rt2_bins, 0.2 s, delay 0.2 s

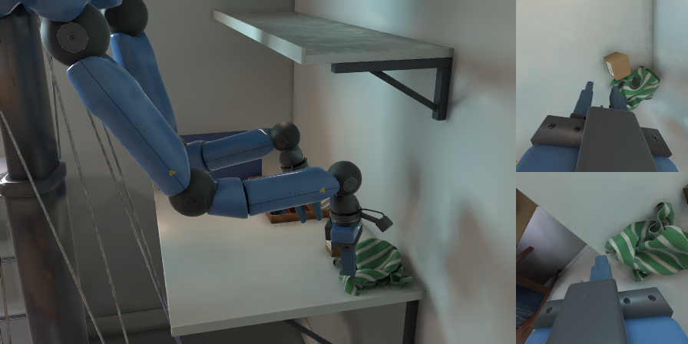R 599 -124 73, 10 1 -100, 41 91 5, 0. L 538 78 115, 31 -2 -95, 90 -33 30, 33. Base. Camera 362 -1179 709, 3 94 -35, 100 -4 -1

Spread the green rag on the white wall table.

0 132 131 114 127 133 131 255 128 128 128 128 128 128 166 128 128 128
